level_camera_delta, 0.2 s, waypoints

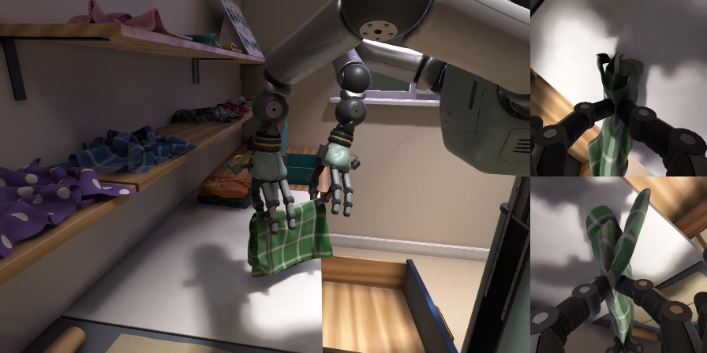R 145 309 740, -31 93 -22, 58 0 -82, 0, tips 0 -15 145, 23 78 145, 0 3 147, -23 78 145. L 1 305 646, -5 100 -4, -57 0 82, 0, tips 0 7 144, 23 -77 145, 0 -10 146, -23 -78 145. Base. Camera 1268, 1 32 95, 100 -2 0

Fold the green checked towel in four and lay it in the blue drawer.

R500500500t500516493i500500500m500477486r500500500 L500500500t500472481i500499500m500544465r500499500 B500500500
